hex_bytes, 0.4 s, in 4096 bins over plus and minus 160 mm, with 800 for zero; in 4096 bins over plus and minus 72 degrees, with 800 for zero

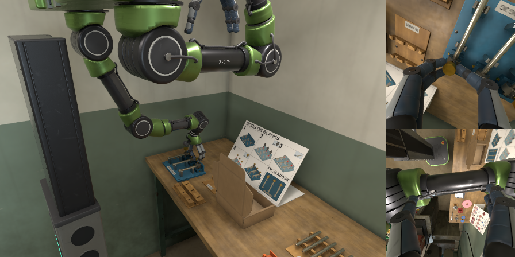R 49 11 685, 0 100 0, 80 0 60, 126, tips 0 -75 146, 12 74 147, -12 74 147. L 24 702 1224, 17 97 -18, -70 25 67, 16, tips 0 17 145, 12 -16 146, -12 -16 146. Base. Camera 1642, 0 39 92, 100 0 0

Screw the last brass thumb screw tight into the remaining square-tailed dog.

8008008008008008000008008008008008008008008008007DF7EF81180794BD5AFD0800800800800800800800800800800800800
